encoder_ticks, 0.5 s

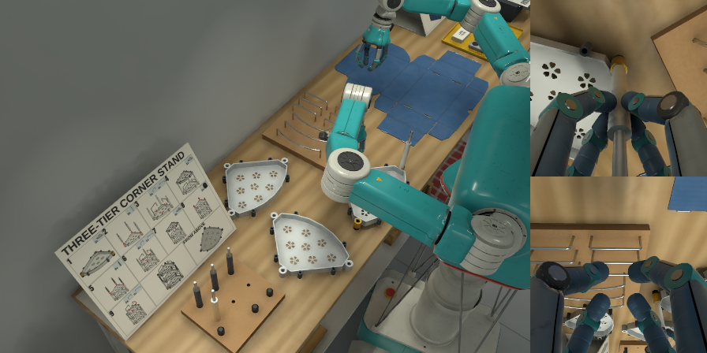R joints 63 76 -44 96 105 -90 -90, 478 -349 200, 6 30 -95, -57 79 22, 25, tips 0 -19 123, 19 0 123, 0 19 123, -19 0 123. L joints 98 19 -80 83 -83 83 86, 426 -38 124, 0 -1 -100, 100 6 0, 11, tips 0 12 123, 12 0 123, 0 -12 123, -13 0 123. Torso joints 401. Camera 202 988 1268, 27 -57 -77, -90 -43 0
2768,2918,1548,3138,3243,1026,1028,25,0,-19,123,19,0,123,0,19,123,-19,0,123,3160,2263,1136,2987,1101,2996,3023,11,0,12,123,12,0,123,0,-12,123,-13,0,123,401

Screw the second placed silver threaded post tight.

2768,2918,1548,3139,3243,1026,1028,25,0,-19,123,19,0,123,0,19,123,-19,0,123,3146,2258,1155,2986,1083,3015,2332,0,0,1,118,-2,0,115,0,4,114,4,0,114,401
